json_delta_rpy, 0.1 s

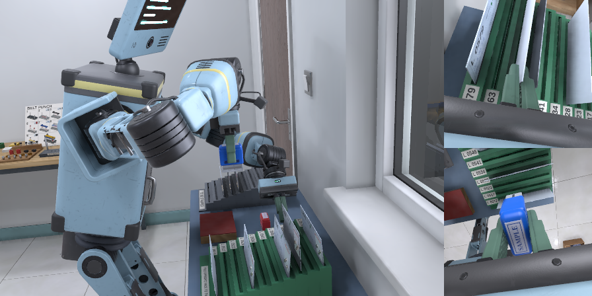R 321 -270 370, 0 2 -100, -1 -100 -2, 26. L 464 -177 140, 1 -74 -67, -100 0 0, 0. Base. Camera 260 -1280 681, 4 96 -27, 99 -6 -8

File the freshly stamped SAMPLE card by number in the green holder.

{"right": {"grip": 0.00}, "left": {"position": {"x": -0.2, "y": 0.3, "z": -2.2}, "rotation": {"roll": 0.5, "pitch": -0.1, "yaw": 0.0}}}
